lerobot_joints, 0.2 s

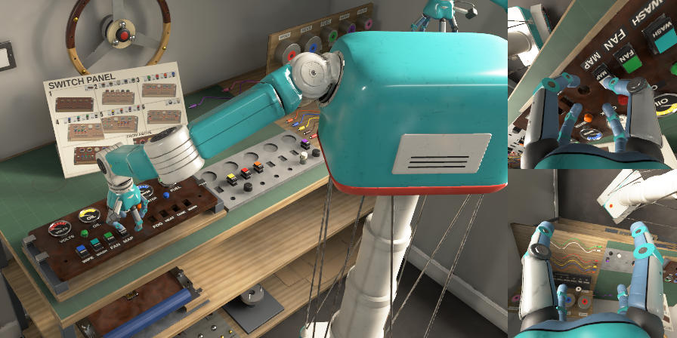R joints 79 47 -46 112 99 -112 -8, 385 -162 472, 0 0 -100, 0 100 0, 126, tips 0 -73 123, 72 0 123, 0 72 123, -72 0 123. L joints -47 63 15 83 85 -58 -88, 72 677 95, 6 -8 -99, -60 79 -10, 49, tips 0 30 122, 32 0 123, 0 -32 123, -32 0 123. Torso joints 680. Base. Camera -996 509 1111, 78 -11 -62, -9 -99 6
{"right_j1.pos": 79.2, "right_j2.pos": 46.9, "right_j3.pos": -46.1, "right_j4.pos": 111.6, "right_j5.pos": 98.8, "right_j6.pos": -112.2, "right_j7.pos": -8.2, "right_grip.pos": 100, "right_thumb_x.pos": 0.0, "right_thumb_y.pos": -72.6, "right_thumb_z.pos": 123.2, "right_index_x.pos": 72.4, "right_index_y.pos": 0.0, "right_index_z.pos": 123.3, "right_middle_x.pos": 0.0, "right_middle_y.pos": 72.4, "right_middle_z.pos": 123.3, "right_ring_x.pos": -72.4, "right_ring_y.pos": 0.0, "right_ring_z.pos": 123.3, "left_j1.pos": -47.2, "left_j2.pos": 63.0, "left_j3.pos": 14.8, "left_j4.pos": 83.3, "left_j5.pos": 84.7, "left_j6.pos": -57.6, "left_j7.pos": -87.5, "left_grip.pos": 39, "left_thumb_x.pos": 0.0, "left_thumb_y.pos": 29.9, "left_thumb_z.pos": 121.7, "left_index_x.pos": 32.1, "left_index_y.pos": 0.0, "left_index_z.pos": 122.8, "left_middle_x.pos": 0.0, "left_middle_y.pos": -32.2, "left_middle_z.pos": 122.9, "left_ring_x.pos": -31.8, "left_ring_y.pos": 0.0, "left_ring_z.pos": 122.8, "t1.pos": 680.1, "forward.pos": 0.0, "left.pos": 0.0, "turn_left.pos": 0.0}

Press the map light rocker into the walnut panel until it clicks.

{"right_j1.pos": 79.4, "right_j2.pos": 46.7, "right_j3.pos": -46.1, "right_j4.pos": 111.4, "right_j5.pos": 98.9, "right_j6.pos": -112.3, "right_j7.pos": -8.1, "right_grip.pos": 100, "right_thumb_x.pos": 0.0, "right_thumb_y.pos": -72.5, "right_thumb_z.pos": 123.2, "right_index_x.pos": 72.3, "right_index_y.pos": 0.0, "right_index_z.pos": 123.3, "right_middle_x.pos": 0.0, "right_middle_y.pos": 72.3, "right_middle_z.pos": 123.3, "right_ring_x.pos": -72.3, "right_ring_y.pos": 0.0, "right_ring_z.pos": 123.3, "left_j1.pos": -46.6, "left_j2.pos": 62.4, "left_j3.pos": 14.9, "left_j4.pos": 82.0, "left_j5.pos": 85.8, "left_j6.pos": -57.9, "left_j7.pos": -89.4, "left_grip.pos": 46, "left_thumb_x.pos": 0.0, "left_thumb_y.pos": 37.1, "left_thumb_z.pos": 124.4, "left_index_x.pos": 33.8, "left_index_y.pos": 0.0, "left_index_z.pos": 122.8, "left_middle_x.pos": 0.0, "left_middle_y.pos": -33.8, "left_middle_z.pos": 122.9, "left_ring_x.pos": -33.4, "left_ring_y.pos": 0.0, "left_ring_z.pos": 122.8, "t1.pos": 679.9, "forward.pos": 0.0, "left.pos": 0.0, "turn_left.pos": 0.0}
